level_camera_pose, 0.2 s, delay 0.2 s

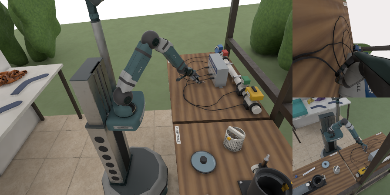R 312 801 1169, 58 80 -16, 27 0 96, 2, tips 12 34 124, 18 58 126, 6 44 68. Base. Camera 839, -7 61 79, 99 11 0
R578700542558580484527500596002t500500500i500500500m500500500 B500500500

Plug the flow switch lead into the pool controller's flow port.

R581689558558580486520503598000t504509498i500489496m500500496
